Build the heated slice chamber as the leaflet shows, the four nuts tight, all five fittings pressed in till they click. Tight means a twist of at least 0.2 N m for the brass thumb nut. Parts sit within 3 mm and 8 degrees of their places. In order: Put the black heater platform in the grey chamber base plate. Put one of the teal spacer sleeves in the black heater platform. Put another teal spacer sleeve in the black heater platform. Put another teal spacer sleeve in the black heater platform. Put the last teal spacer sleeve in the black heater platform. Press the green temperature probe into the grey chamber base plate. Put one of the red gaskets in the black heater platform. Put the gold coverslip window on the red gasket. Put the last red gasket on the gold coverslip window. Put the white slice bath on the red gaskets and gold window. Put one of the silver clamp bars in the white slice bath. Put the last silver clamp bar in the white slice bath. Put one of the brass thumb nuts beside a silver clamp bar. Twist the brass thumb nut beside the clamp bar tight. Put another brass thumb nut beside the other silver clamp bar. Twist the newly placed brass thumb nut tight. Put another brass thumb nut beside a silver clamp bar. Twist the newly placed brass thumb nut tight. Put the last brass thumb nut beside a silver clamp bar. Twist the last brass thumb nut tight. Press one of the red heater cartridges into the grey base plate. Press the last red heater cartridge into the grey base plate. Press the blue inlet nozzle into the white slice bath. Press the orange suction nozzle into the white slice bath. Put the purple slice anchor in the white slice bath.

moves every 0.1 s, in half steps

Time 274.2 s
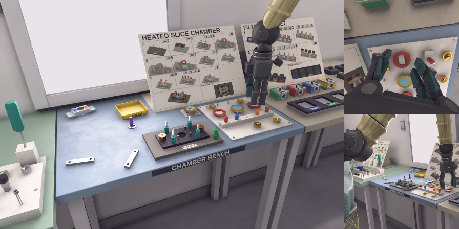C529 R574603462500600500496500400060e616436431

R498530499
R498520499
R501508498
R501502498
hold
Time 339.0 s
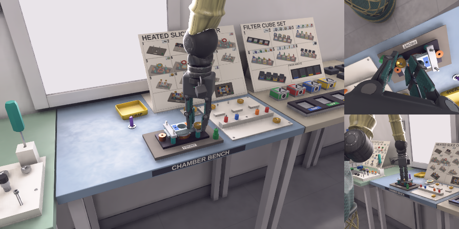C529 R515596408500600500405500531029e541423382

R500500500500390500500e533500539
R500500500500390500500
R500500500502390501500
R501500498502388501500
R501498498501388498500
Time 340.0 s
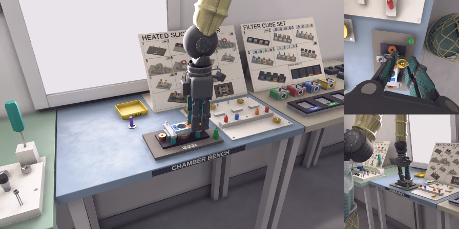C529 R515596408500600500519500402029e560426406

R500500500500388500500
R500502500500388500500
R498500499500390500500
R500498497500390500500
R501500498500396500471e557542560
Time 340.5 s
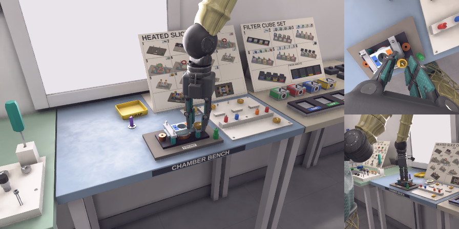C529 R515596408500600500597500477029e575435423

R501502498500436500500
R500500500500478500500
hold
R498498499500508500500
R498498499500546500500
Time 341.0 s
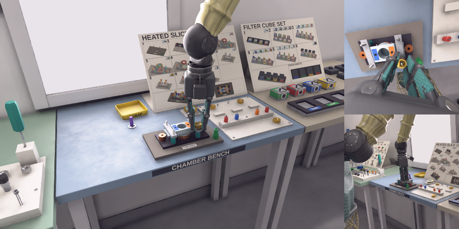C529 R515596408500600500600500490020e579438428

R498498499500588500500
R498498499500608500500e447460441
R498498499501612498500
R498498499501614498500e438464431
R498498499501612498500
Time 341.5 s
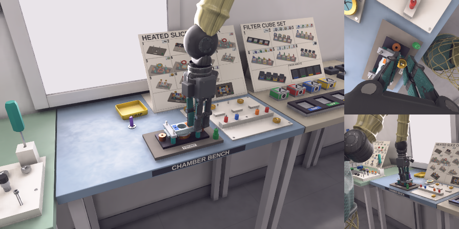C529 R515596408500600499554499416020e566429413

R498498499501612498500
R498498499500612500500
R498498499500610500500
R498498499501610498500
R498498499501612498500
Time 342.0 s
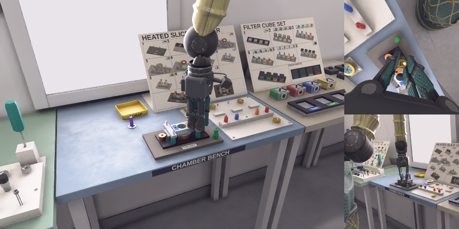C529 R515596408500600499446499416020e553424398

R498498499500612500500
R498496499500610500500
R498496499500610500500
R497496498500612500500e473496463
R497496498500612500500
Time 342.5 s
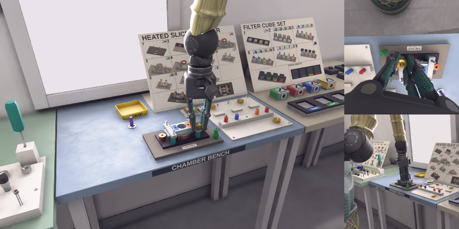C529 R515596408500600499400500505020e544423387

R497496498500610500500
R497496498500610500500
R497496498500612500500
R497496498500610500500
R496496499500610500500e467504454
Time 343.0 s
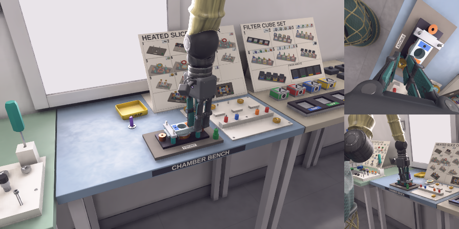C529 R516597408500600500453500588020e536424377

R496496499500612500500
R496496499500612500500
R496496499500604500510
R496496499500564500509
R497496498500522500500
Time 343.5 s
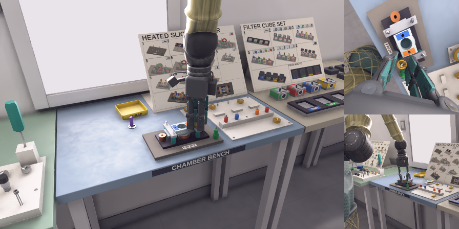C529 R515596408500600500532500595029e527427364

hold
hold
R500500500
hold
hold
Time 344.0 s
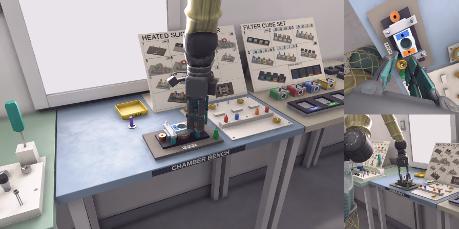C529 R515596408500600500532500595029e526427363

R501500498500450500500
R501500498500402500500
R502500501500384500500e547484563
R502500501500382500500
R498500499500382500500
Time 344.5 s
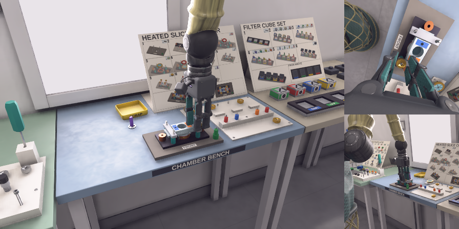C529 R515596408500600500445500583029e535424375

R498498499500384500500
R500498500500384500500
R503500500500382500500
R501500498500382500500
R498500499502384501500
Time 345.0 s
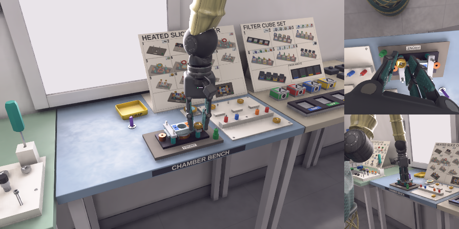C529 R515596408500600499400500499029e544423386

R500500500502384501500
R501500498500382500500e537504544
R500500500500382500500
R502500501500384500500
R500498500501384498500
